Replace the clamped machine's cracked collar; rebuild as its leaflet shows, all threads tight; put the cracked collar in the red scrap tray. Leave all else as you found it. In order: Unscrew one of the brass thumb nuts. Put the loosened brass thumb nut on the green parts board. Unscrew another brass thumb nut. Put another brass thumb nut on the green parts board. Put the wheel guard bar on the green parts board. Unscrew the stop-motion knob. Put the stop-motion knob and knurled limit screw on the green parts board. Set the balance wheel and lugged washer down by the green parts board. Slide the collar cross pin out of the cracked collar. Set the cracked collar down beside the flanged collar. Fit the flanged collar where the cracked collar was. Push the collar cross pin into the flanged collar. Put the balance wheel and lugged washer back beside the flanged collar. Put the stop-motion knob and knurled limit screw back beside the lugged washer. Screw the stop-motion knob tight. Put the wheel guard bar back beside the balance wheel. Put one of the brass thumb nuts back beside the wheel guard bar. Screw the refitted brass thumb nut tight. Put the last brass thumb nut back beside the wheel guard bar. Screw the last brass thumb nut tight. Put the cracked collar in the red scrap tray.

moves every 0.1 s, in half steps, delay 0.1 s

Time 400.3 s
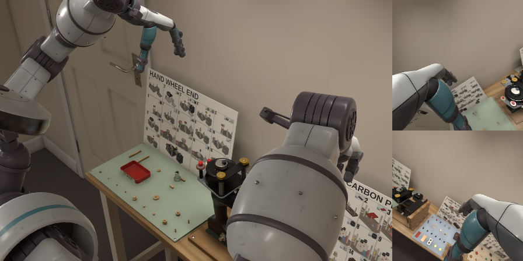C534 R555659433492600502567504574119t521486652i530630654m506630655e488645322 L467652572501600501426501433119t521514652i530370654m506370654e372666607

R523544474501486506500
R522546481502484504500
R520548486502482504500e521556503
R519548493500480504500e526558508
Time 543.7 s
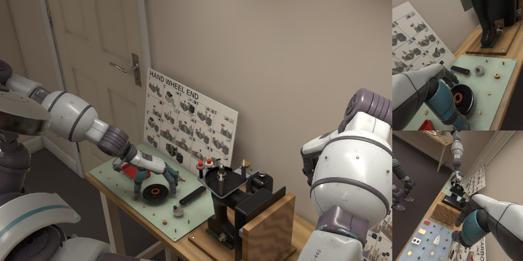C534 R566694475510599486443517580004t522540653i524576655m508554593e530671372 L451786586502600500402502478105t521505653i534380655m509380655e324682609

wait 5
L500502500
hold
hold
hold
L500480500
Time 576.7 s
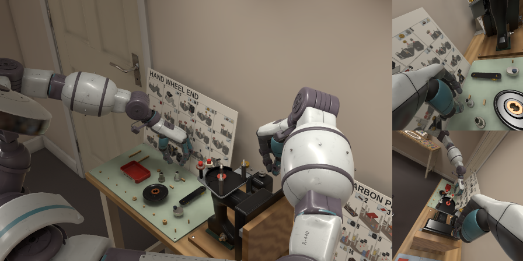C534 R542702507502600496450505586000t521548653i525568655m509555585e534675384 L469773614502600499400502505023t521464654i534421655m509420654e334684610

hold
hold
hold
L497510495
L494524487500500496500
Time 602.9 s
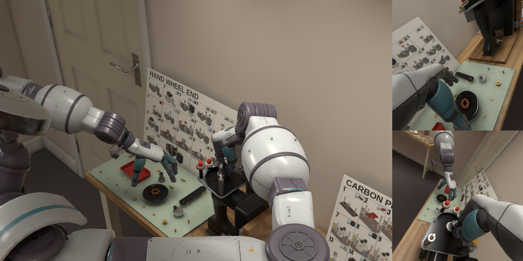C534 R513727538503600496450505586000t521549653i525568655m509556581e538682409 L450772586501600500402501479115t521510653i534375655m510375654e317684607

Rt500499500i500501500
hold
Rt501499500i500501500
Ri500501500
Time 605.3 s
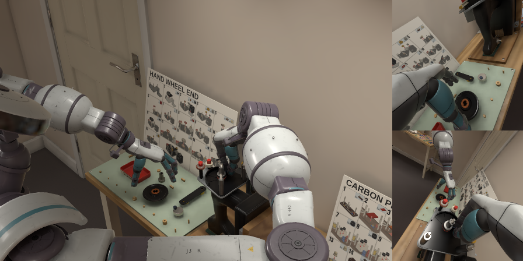C534 R515728540503600496450505586000t521549653i525567655m509554588e538683410 L450772586501600500402501479115t521510653i534375655m510375654e317684607

R498498501m500500496
R497498499
R496498495m500501497
R496498495
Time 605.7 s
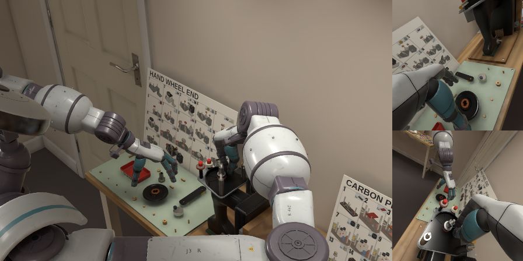C534 R515727540503600496450505586000t521549653i525567655m509554583e538683410 L450772586501600500402501479115t521510653i534375655m510375654e317684607

R496498495
R496500495
R496500495
R496500497
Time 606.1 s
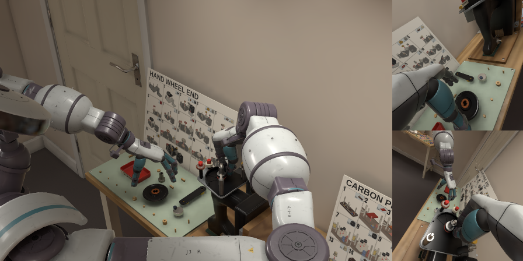C534 R514727539503600496450505586000t521549653i525567655m509555581e538683409 L450772586501600500402501479115t521510653i534375655m510375654e317684607

hold
hold
hold
Rt501503499i501497499
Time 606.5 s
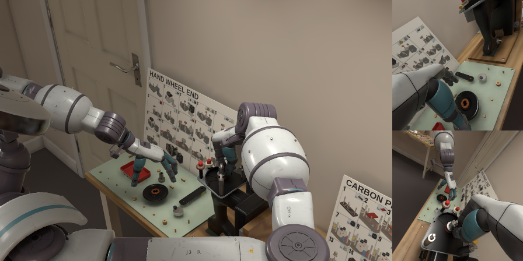C534 R513727538503600496450505586000t521549653i525567655m509555581e538683409 L450772586501600500402501479115t521510653i534375655m510375654e317684607

Rt500501500i500499500
Rt500499500i500501500
hold
Rt500499500i500501500
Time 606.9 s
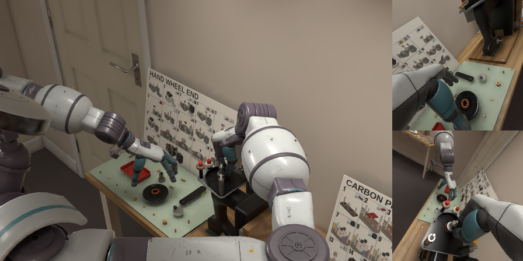C534 R513727538503600496450505586000t521548653i525569655m509555581e538683409 L450772586501600500402501479115t521510653i534375655m510375654e317684607

Rt500499500
Rt500498500i499502500
hold
Rm500500503
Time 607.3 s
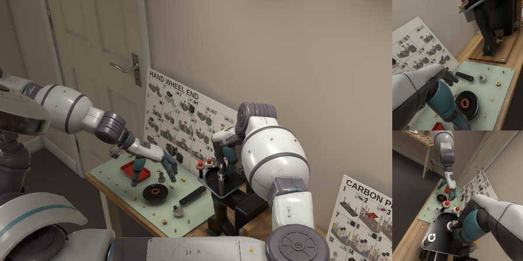C534 R513727538503600496450505586000t521546653i524570655m509555581e538683409 L450772586501600500402501479115t521510653i534375655m510375654e317684607

Ri500501500m500501505
R504500503m500500505
R508500507m500501505
R511500510m500499506
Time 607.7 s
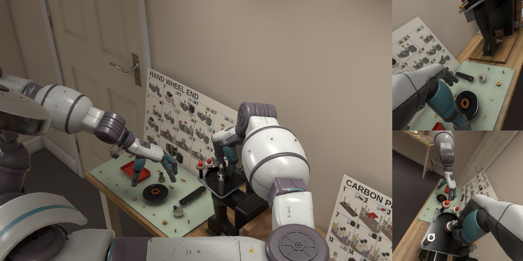C534 R514727539503600496450505586000t521545653i524571655m509555587e538683409 L450772586501600500402501479115t521510653i534375655m510375654e317684607

R511500510m500499505
R509500509e500494509
hold
Rm500500501
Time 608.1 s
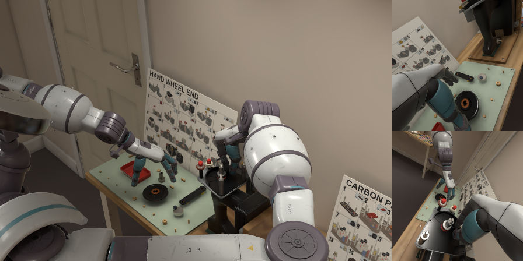C534 R516727540503600496450505586000t521545653i524570655m509554592e538683411 L450772586501600500402501479115t521510653i534375655m510375654e317684607

L500502500
Rt500503500i500497500
Rt500505500i500495500
hold
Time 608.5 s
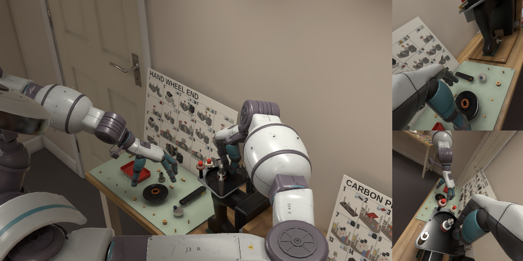C534 R516727541503600496450505586000t521547653i524569655m509554593e538682411 L450773586501600500402501479115t521510653i534375655m510375654e317684607

Rt500501500i500498500
Rt501504498i501494498m500500498
Rt501506498i501493498m500499496
hold
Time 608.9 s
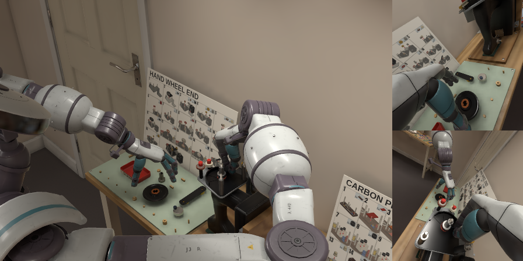C534 R516727541503600496450505586000t521549653i525565655m509554592e538682411 L450773586501600500402501479115t521510653i534375655m510375654e317684607

Rt501503499i501497499m500500496
Rm500500496
Rm500501497
R499498498t500503499m500501498
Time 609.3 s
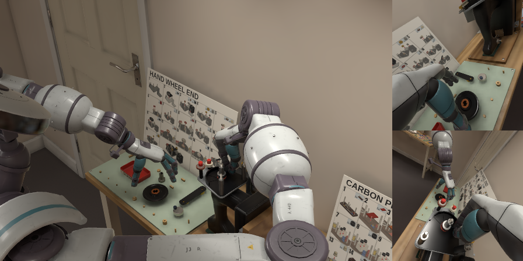C534 R516727541503600496450505586000t521549653i525565655m509554586e538682411 L450773586501600500402501479115t521510653i534375655m510375654e317684607

R498498496
R496500495
hold
R496500497i500498499
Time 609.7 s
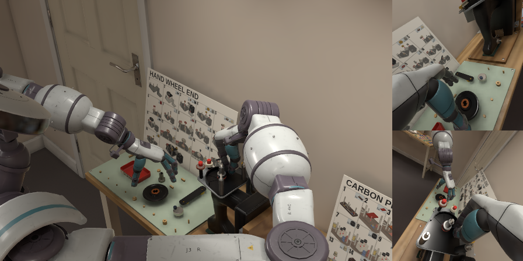C534 R515727540503600496450505586000t521549653i525565655m509555585e538682410 L450773586501600500402501479115t521510653i534375655m510375654e317684607

R496500497
R496500497
hold
hold
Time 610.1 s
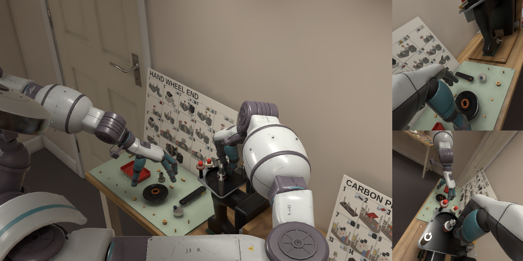C534 R514727539503600496450505586000t521549653i525566655m509555585e538682410 L450773586501600500402501479115t521510653i534375655m510375654e317684607

hold
hold
hold
hold
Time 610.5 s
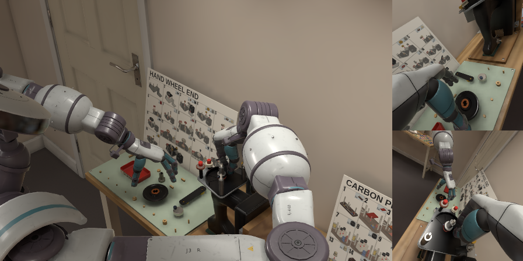C534 R515727539503600496450505586000t521549653i525566655m509555585e538682410 L450773586501600500402501479115t521510653i534375655m510375654e317684607

hold
Rt500502499
hold
hold
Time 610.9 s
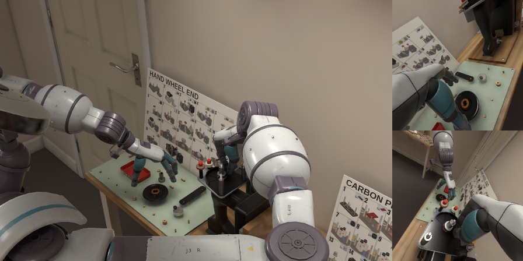C534 R515727539503600496450505586000t521549653i525566655m509555585e538682410 L450773586501600500402501479115t521510653i534375655m510375654e317684607

hold
hold
hold
hold
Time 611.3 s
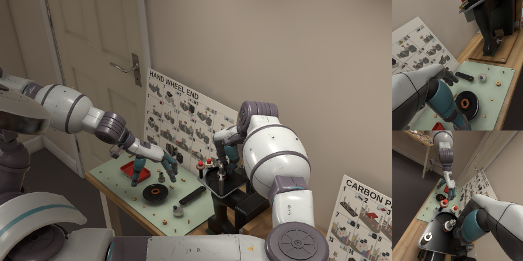C534 R515727539503600496450505586000t521549652i525566655m509555585e538682410 L450773586501600500402501479115t521510653i534375655m510375654e317684607

hold
hold
hold
hold
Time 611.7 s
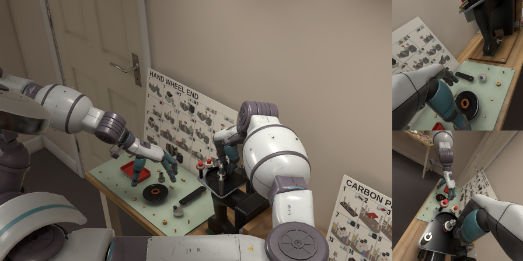C534 R515727539503600496450505586000t521549652i525566655m509555585e538682410 L450773586501600500402501479115t521510653i534375655m510375654e317684607

hold
hold
hold
hold
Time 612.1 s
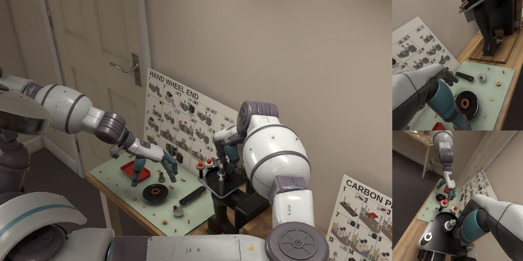C534 R515727539503600496450505586000t521549652i525566655m509555585e538682410 L450773586501600500402501479115t521510653i534375655m510375654e317684607

hold
hold
hold
hold
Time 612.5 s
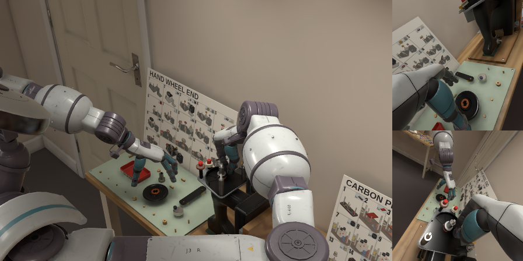C534 R515727539503600496450505586000t521549652i525566655m509555585e538682410 L450773586501600500402501479115t521510653i534375655m510375654e317684607

hold
hold
hold
hold
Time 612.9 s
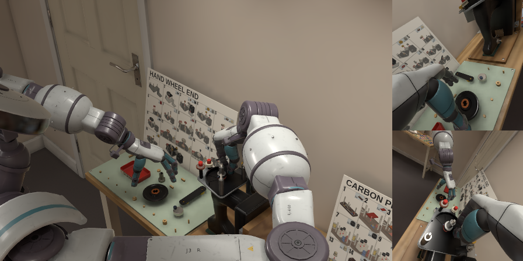C534 R515727539503600496450505586000t521549652i525566655m509555585e538682410 L450773586501600500402501479115t521510653i534375655m510375654e317684607

hold
hold
hold
R502498499
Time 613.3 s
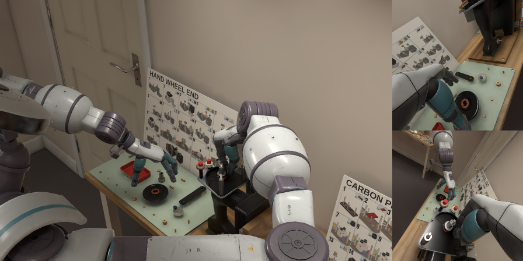C534 R515727539503600496450505586000t521549652i525566655m509555585e538682410 L450773586501600500402501479115t521510653i534375655m510375654e317684607

R503494501
R504486500
R504478500
R504464500
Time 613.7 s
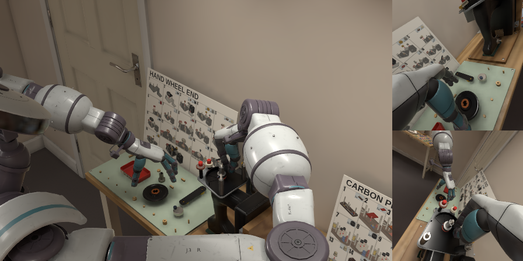C534 R515725539503600496450505586000t521549652i525566655m509555585e538682410 L450773586501600500402501479115t521510653i534375655m510375654e317684607

R503450501
R504430498e500466504
R509420491e499458503
R526422470497500499500e498462481
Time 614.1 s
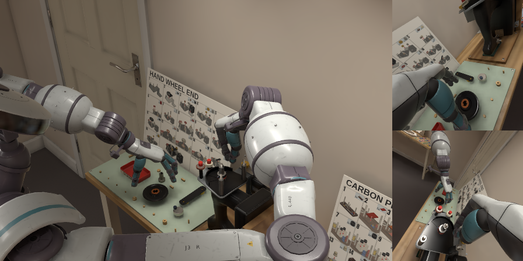C534 R516714539503600496450505586000t521549652i525566655m509555585e538678411 L450773586501600500402501479115t521510653i534375655m510375654e317684607

R543440445497498499500
R556460425495498498500
R560476417495496498500
R564482415495496498500e493492437
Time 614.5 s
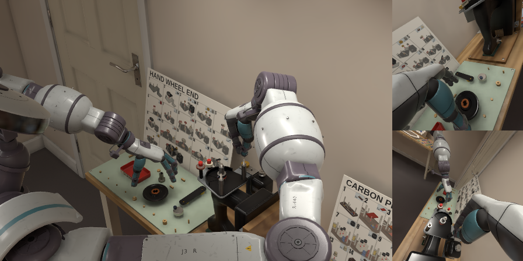C534 R525702527504600494449507586000t521549652i525566655m509555585e537673403 L450773586501600500402501479115t521510653i534375655m510375654e317684607

R564482415495496498500
R562482416495498498500
R560482417495496498500
R562484416494496496500e488496446
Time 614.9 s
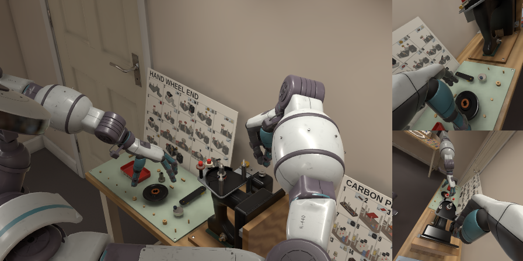C534 R537698510505600492447510584000t521549652i525566655m509555585e535672390 L450772586501600500402501479115t521510653i534375655m510375654e317684607

R564482415494496496500e487492449
R561482418e487494453
R557484423495498498500t501503500e488494459
R551486430495498498500
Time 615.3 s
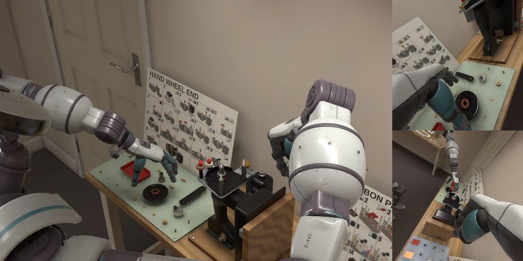C534 R550695492507599490445513583000t521549652i525566655m509555585e533672379 L450772586501600500402501479115t521510653i534375655m510375654e317684607

R547488436495498498500
R541488446495498498500
R536490454496498497500
R529492462496498497500
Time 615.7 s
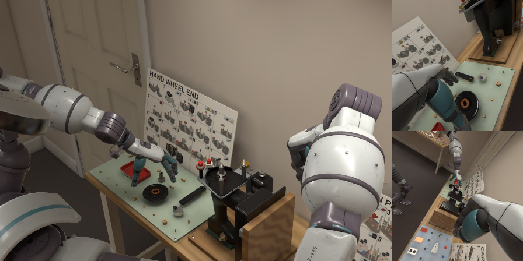C534 R559692479509599487444515581000t521549653i525566655m509555585e531671373 L450773586501600500402501479115t521510653i534375655m510375654e317684607

R521494470t500502499
R514496482
hold
R500500500
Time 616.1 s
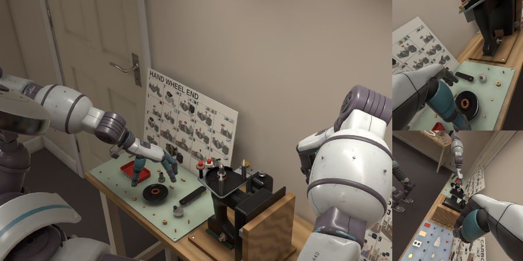C534 R563691474509599486444517581000t521549653i525566655m509555585e530672371 L450772586501600500402501479115t521510653i534375655m510375654e317684607

hold
L500502500
L500516500500502500500
L501532502500506500500
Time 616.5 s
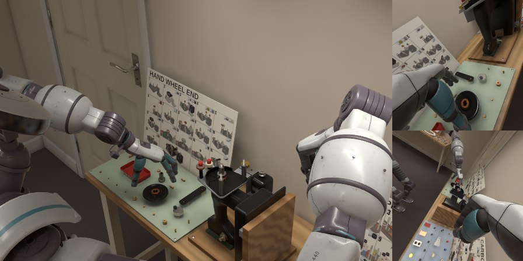C534 R563691474510599486444517581000t521549653i525566655m509555585e530671371 L450773586501600500402501479115t521510653i534375655m510375654e317684607

L502542504500508500500
L502542504499508498500
L501538502
L500532500e512508501
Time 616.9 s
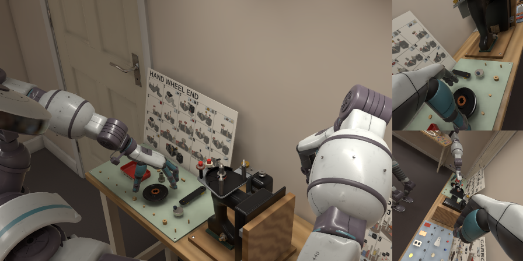C534 R563691474510599486444517581000t521549653i525566655m509555585e530671371 L451781586501600500401501484115t521510653i534375655m510375654e319687608

L501522497
L500516500
L500510500
L500504500
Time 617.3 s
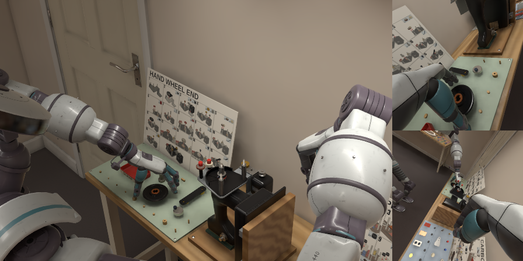C534 R563691474510599486444517581000t521549653i525566655m509555585e530671371 L451785586502600500401502485115t521510653i534375655m510375654e320688608

hold
Lt500498500i500501500m500502500
Lt500495500i500504500m500505500
Lt500495500i500504500m500505500
Lt500495500i500504500m500505500
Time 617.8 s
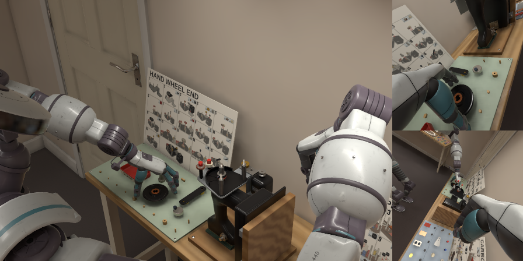C534 R563691474510599486444517581000t521549653i525566655m509555585e530671371 L451786586502600500401502485110t521507653i534377655m509377654e320689608

Lt500495500i500504500m500505500
Lt500495500i500504500m500505500
Lt500496500i500503500m500505500
Lt500496500i500503500m500505500
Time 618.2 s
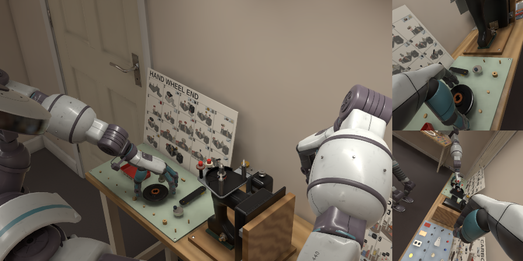C534 R563691474510599486444517581000t521549653i525566655m509555585e530671371 L451786586502600500401502485097t521500653i534383655m509383654e320689608

Lt500496500i500503500m500505500
Lt500501500i500503500m500505500
Li500503500m500505500
Li500503500m499500500
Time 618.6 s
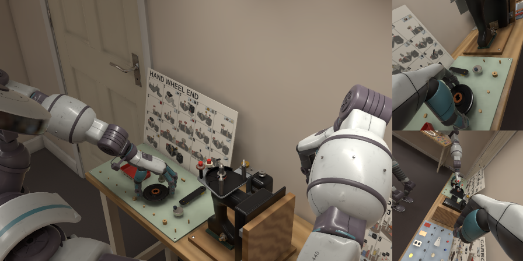C534 R563691474510599486444517581000t521549653i525566655m509555585e530671371 L451786586502600500401502485089t521497653i534386655m509389654e320689608

Li500503500m500499500
Li500504500
Li500499500
Lt500491501i500502500m500505500
Lt501482500i499507500m500509499
Lt501475500i499511500m500512499
Li499511500
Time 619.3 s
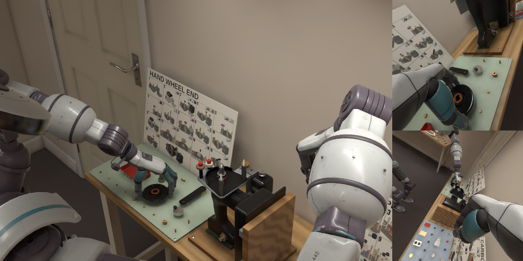C534 R563691474510599486444517581000t521549653i525566655m509555585e530671371 L450786586502600500401502485086t521497654i534390655m509391654e320689608

Lt501476499i499513500m500513499
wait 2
L500482500
L500462500
L504434498500498500500
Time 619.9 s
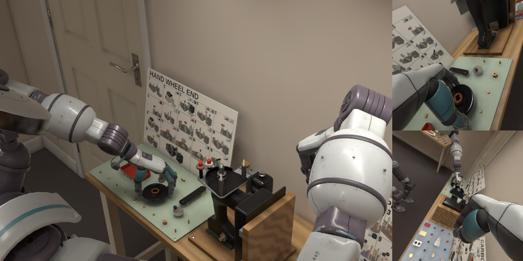C534 R563691474510599486444517581000t521549653i525566655m509555585e530671371 L451784586502600500401502485085t522496653i533390655m509391654e320688608

L506416493501496502500
L513398490501494502500e498462501
L517392485500490500500e507458501
L523388483500488500500e512458503
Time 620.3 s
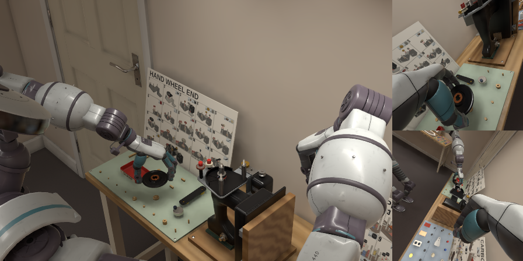C534 R563691474510599486444517581000t521549653i525566655m509555585e530671371 L452766585501600501402502481085t522496653i533390655m509391654e318683607

Re499494498 L525388482500488500500e517460503
L525388482501488502500e524458504
L525388482500486500500e528452503
L524390480498486501500
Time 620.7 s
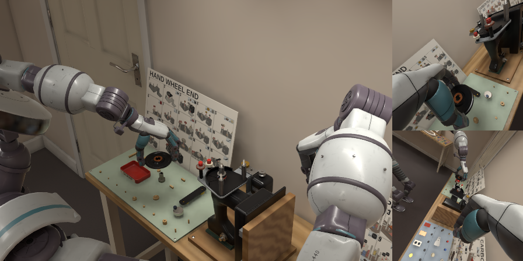C534 R563691474510599486444517581000t521549653i525566655m509555585e530671371 L457744581502600501404502472085t522496653i534390655m509391654e321674608

L525388482500486500500
L524394480501488502500
L529392478501488502500e544444499
L538398469501486502500t500476499e559438499
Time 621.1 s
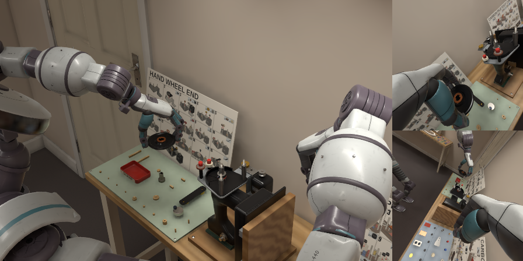C534 R563691474510599486444517581000t521549653i525566655m509555585e530671371 L462722577502600501407502463085t522496653i534390655m509391654e327666608

L549408457500484500500e577436495
L562426444500482500500e599442494
L573448435501480502500e617444490
L582470429501480502500e631450483
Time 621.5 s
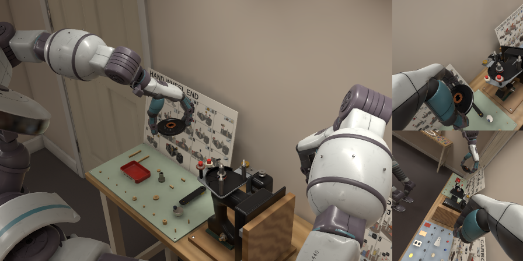C534 R563691474510599486444517581000t521549653i525566655m509555585e530671371 L473704568501600500412501452085t521496653i534390655m509391654e342653608

L584486425500480500500e630456477
L583498423502482499500e631464469
L579502423502482499500e629474464
L575502430502484499500e618478460
